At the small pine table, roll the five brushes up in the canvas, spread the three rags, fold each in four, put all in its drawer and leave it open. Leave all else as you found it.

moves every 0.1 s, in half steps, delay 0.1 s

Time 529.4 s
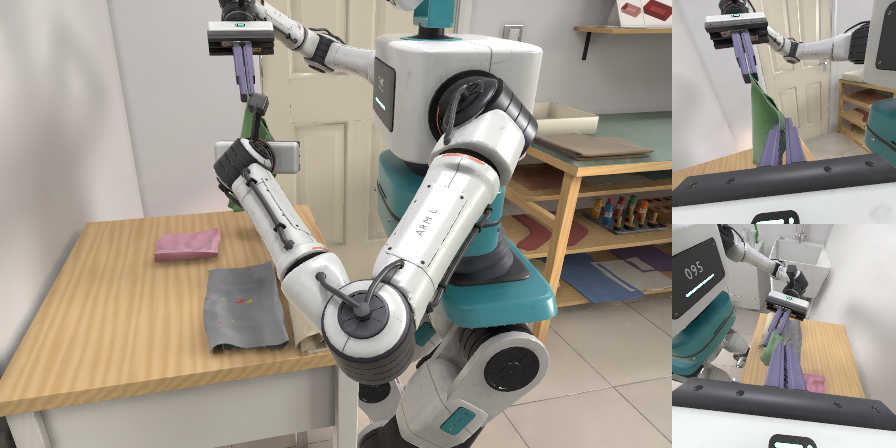C524 R457538483517564425402500478002e491527585 L469560475503517598600500497006e507572349

hold
hold
hold
hold
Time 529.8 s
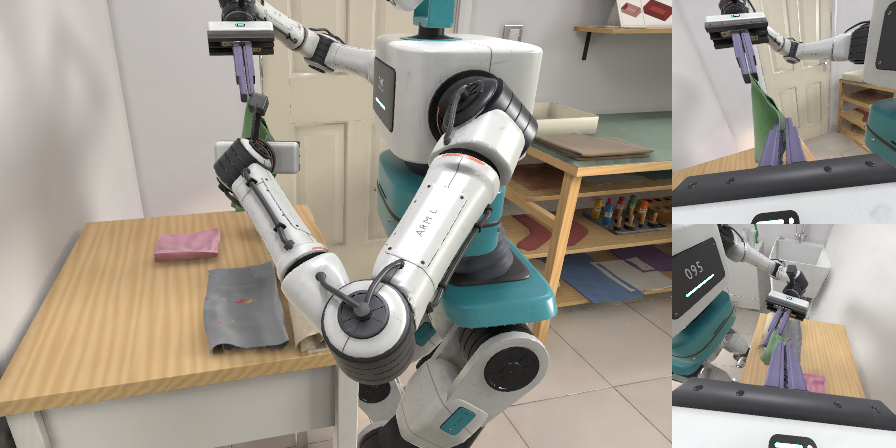C524 R457538483517564425402500478002e491527585 L469560475503517598600500497006e507572349

hold
L498498496
L497496493
L495494490
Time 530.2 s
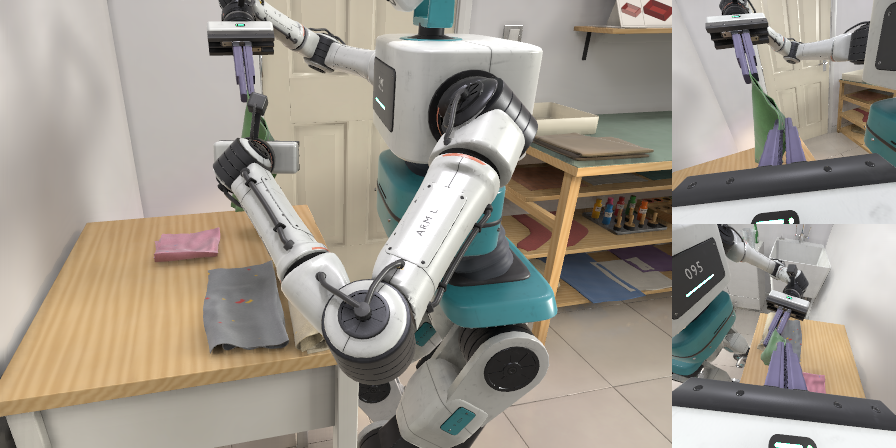C524 R457538483517564425402500478002e491527585 L468559474503517598600500497006e507572349

L495492485500500500503
L493492484
L493492484
L494494487
